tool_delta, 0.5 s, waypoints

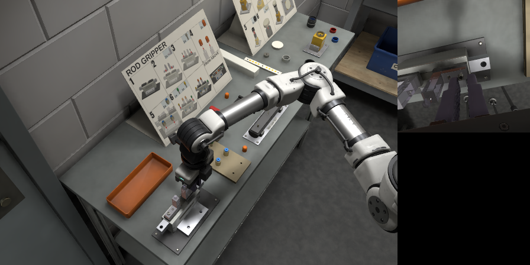R -9 864 495, 0 100 -1, 58 1 81, 12. Base. Camera 1854, 0 78 62, 100 0 0

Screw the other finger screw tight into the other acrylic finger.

R501494501499501501498 B500500499
